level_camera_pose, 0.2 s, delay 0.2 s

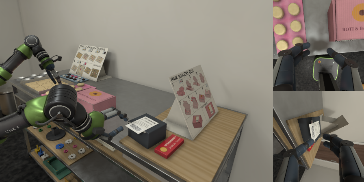R -49 329 546, 70 31 65, 23 -95 20, 24, tips 0 -21 146, 12 20 147, -12 20 147. L -449 321 980, 26 94 22, 65 0 -76, 44, tips 0 31 146, 12 -30 146, -12 -30 146. Base. Camera 463, 1 35 94, 100 -2 0
R488582386570531565523405520024t500500500i500500500m500500500 L388580495526594522565500424044t500500500i500500500m500500500 B500500500

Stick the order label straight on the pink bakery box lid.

R491592389570531564523405521024t500501500 L388581495526594522565500424044t500500499
